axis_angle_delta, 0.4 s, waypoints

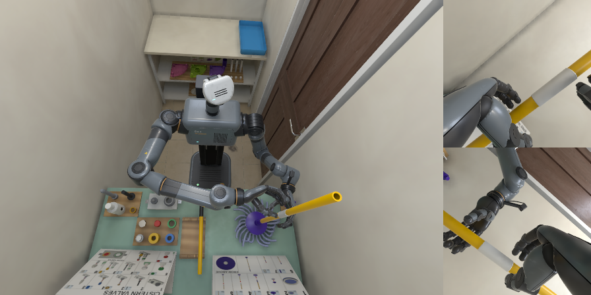R 510 257 1343, 61 79 0, -79 61 0, 36, tips 17 21 124, 26 73 125, 6 73 125, -15 73 121. L 528 290 1222, 57 -82 0, -82 -57 -2, 60, tips 17 -8 123, 27 -84 125, 6 -85 124, -16 -85 121. Base. Camera 616 6 2051, -44 5 -90, -1 100 6

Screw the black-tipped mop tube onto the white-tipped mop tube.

right position: 0.0 0.1 10.0; gripper: 3.6; thumb: 0.0 0.0 0.0; index: 0.0 0.0 0.0; middle: 0.0 0.1 0.0; ring: 0.0 0.0 0.0
left position: 0.0 0.0 10.1; gripper: 6.1; thumb: 0.0 0.0 0.0; index: 0.0 0.0 0.0; middle: 0.0 0.0 0.0; ring: 0.0 0.0 0.0
base: 0.0 0.0 0.0
